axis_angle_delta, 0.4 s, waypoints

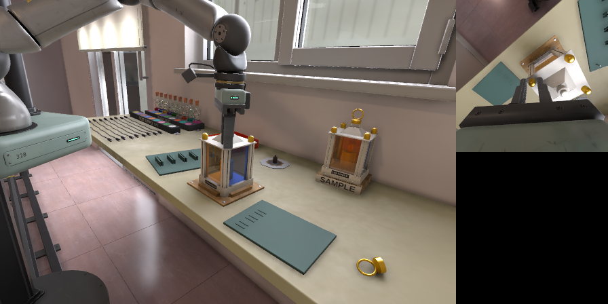R 577 127 888, 0 0 -100, -44 90 0, 22. Base. Camera 715 -400 1052, -23 91 -33, 96 26 5

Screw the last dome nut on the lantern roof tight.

position: 0.0 0.0 -0.1; rotation: 0.00 0.00 1.00 12.0; gripper: 2.9
base: 0.0 0.0 0.0
